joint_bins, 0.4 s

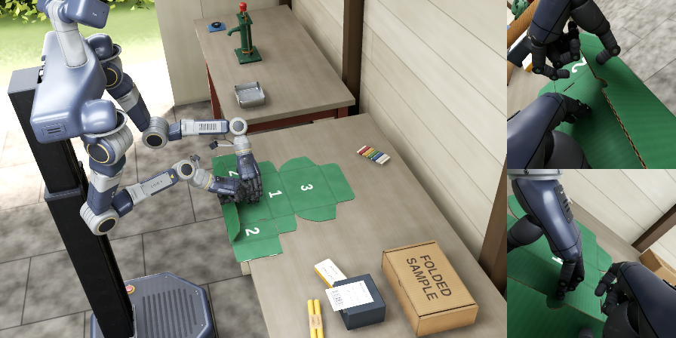R joints 33 -18 -60 96 -54 -47 53, 421 -49 54, 27 -4 -96, 95 -15 27, 28, tips 17 18 106, 16 77 108, 6 44 74, -10 40 66, -21 39 60. L joints 1 25 -15 62 43 -80 -84, 468 39 16, 2 -1 -100, 2 100 -1, 96, tips 15 12 123, 21 -104 125, 3 -109 125, -13 -107 122, -28 -104 102. Torso joints 662. Base. Camera 256 -1456 1314, 13 77 -62, 97 -22 -8

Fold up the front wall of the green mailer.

127 128 129 128 128 128 128 72 128 128 128 128 128 128 128 128 128 128 128 128 128 128 128 128 128 128 128 128 128 128 255 128 128 128 128 128 128 129 129 128 128 128 128 128 128 128 128 128 128 128
